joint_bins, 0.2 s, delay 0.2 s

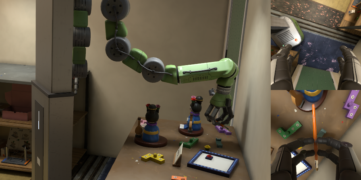R joints 34 7 43 52 138 129 106, 493 -451 893, 1 9 -100, 100 -10 0, 4, tips 18 -11 129, 18 10 129, -18 10 129, -18 -10 129. L joints 73 -19 19 109 55 -140 -134, 173 459 861, 0 0 -100, 42 91 0, 126, tips 18 74 147, 18 -74 147, -18 -74 147, -18 74 147. Torso joints 786. Base. Camera -588 -1533 1385, 50 83 -23, 86 -50 6

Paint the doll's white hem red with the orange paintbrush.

123 119 157 102 108 148 46 0 128 128 128 128 128 128 128 128 128 128 128 128 128 128 128 128 128 128 128 255 128 128 128 128 128 128 128 128 128 128 128 128 128 128 128 128
